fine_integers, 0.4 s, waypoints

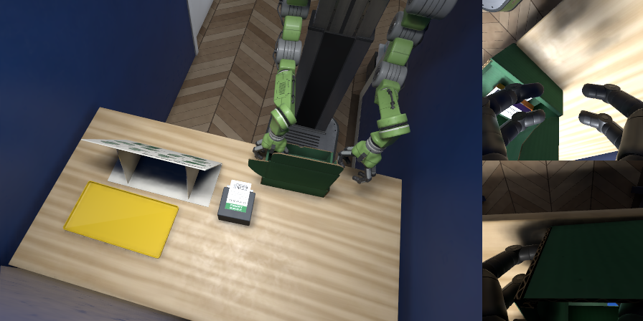R 483 -160 5, 17 -7 -98, 2 100 -7, 42, tips 18 -29 130, 18 29 130, -18 29 130, -18 -29 130. L 511 142 122, 21 -15 -97, 58 81 0, 42, tips 19 29 131, 18 -29 130, -18 -29 130, -18 28 130. Base. Camera 1037 -140 1101, -42 -10 -90, -27 96 2
48280,-15955,543,202,29653,-1031,4198,1841,-2862,13047,1842,2935,12985,-1842,2946,13030,-1842,-2908,13022,51099,14216,12151,8797,27494,-1112,4228,1867,2920,13100,1842,-2909,13039,-1842,-2879,13050,-1842,2821,13006,0,0,0

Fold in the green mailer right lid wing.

47698,-16466,3471,168,29637,-1330,5409,1841,-2855,13048,1842,4202,13797,-1842,2956,13021,-1842,-2933,13031,49688,11104,10869,4102,28640,-587,3267,1867,2397,13039,1842,-2409,13039,-1842,-2379,13050,-1842,2421,13006,-5,8,3
